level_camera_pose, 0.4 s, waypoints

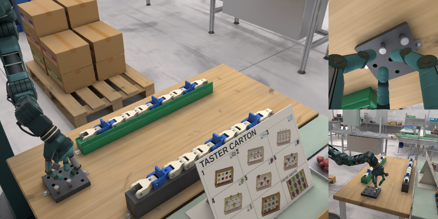R -359 828 783, 0 100 0, -94 0 33, 26, tips 0 -21 152, 18 11 153, -18 11 153. Base. Camera 921, -2 59 81, 100 4 0
R410707446500600500406500533026t500500500i500500500m500500500 B500500500

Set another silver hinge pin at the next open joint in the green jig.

R410716446500600500405500533026t500500501
